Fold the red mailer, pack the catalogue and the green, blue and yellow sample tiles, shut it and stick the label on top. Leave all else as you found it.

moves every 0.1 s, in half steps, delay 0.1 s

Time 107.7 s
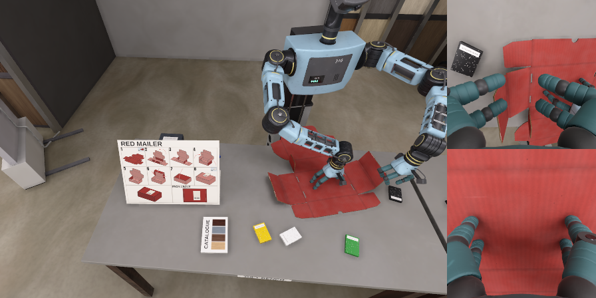C550 R624747402500600500401500485110t519437631i519563631m481563631r481437631e555670427 L671716382482598497403482486035t519526610i519474610m481474610r481526610e713644451

R492390498t500511500i500490500m500489500r500512500e475450485
R484382494t500511499i500490499m500489499r500512499e471444486
R465400481501500497500t500512494i500489497m500489495r500512493e464452491
R444422461503500493500t500512488i500489492m500489490r500513488e448464499
R423448441503500491500t500516483i500485485m500483483r500517483
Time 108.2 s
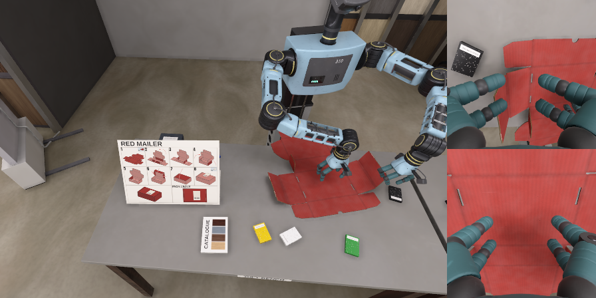C550 R621727400501600499401501485071t519458628i519545630m481544629r481457628e549661424 L671716382482598497403482486035t519526610i519474610m481474610r481526610e713644451

R410464429503500491500t500513486i500485484m500485485r500514486
R401474423502500489500t500509490i500488486m500488487r500510489
R400478421502500489500t500503496i500495493m500496494r500504495
R400478421502502489500t500502498i500497496m500498497r500502497
R401478423502502489500t500503499i500496499m500496499r500504499
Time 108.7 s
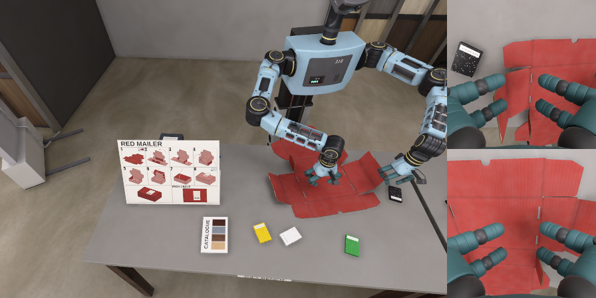C550 R602720384509600502402510485038t519474611i519528612m481527611r481473611e535657427 L671716382482598497403482486035t519526610i519474610m481474610r481526610e713644451

R401478423501500487500t500509495i500487494m500487494r500513494e472488509
R406480427499500488500t500499500i500499499m500500499r500499500
R432484447r500496501
hold
R488496494500500500500t500498501r500497501
